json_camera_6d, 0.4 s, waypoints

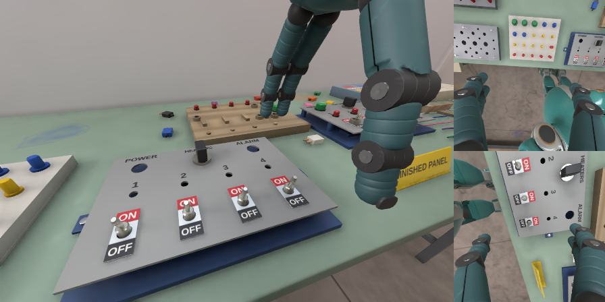R 75 -22 153, 0 84 54, -16 -53 83, 126, tips 0 -74 146, 12 72 147, -12 72 147. L -360 -177 -110, 0 84 55, 95 -16 26, 126, tips 0 75 145, 12 -74 147, -12 -74 147. Base. Head -18 33. Camera 183, 0 -84 -55
{"right": {"position": [0.075, -0.022, 0.153], "rotation": [-0.987, 0.084, -0.138, -0.162, -0.531, 0.832], "gripper": 0.126, "thumb": [0.000, -0.074, 0.146], "index": [0.012, 0.072, 0.147], "middle": [-0.012, 0.072, 0.147]}, "left": {"position": [-0.360, -0.177, -0.110], "rotation": [-0.303, -0.523, 0.797, 0.953, -0.164, 0.255], "gripper": 0.126, "thumb": [0.000, 0.075, 0.145], "index": [0.012, -0.074, 0.147], "middle": [-0.012, -0.074, 0.147]}, "base": [0.000, 0.000, 0.000], "head": [-0.309, 0.577]}

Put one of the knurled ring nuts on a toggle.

{"right": {"position": [0.073, -0.024, 0.156], "rotation": [-0.988, 0.082, -0.134, -0.157, -0.531, 0.833], "gripper": 0.109, "thumb": [0.000, -0.062, 0.146], "index": [0.012, 0.062, 0.147], "middle": [-0.012, 0.062, 0.147]}, "left": {"position": [-0.360, -0.177, -0.110], "rotation": [-0.303, -0.523, 0.797, 0.953, -0.164, 0.255], "gripper": 0.126, "thumb": [0.000, 0.075, 0.145], "index": [0.012, -0.074, 0.147], "middle": [-0.012, -0.074, 0.147]}, "base": [0.000, 0.000, 0.000], "head": [-0.309, 0.574]}
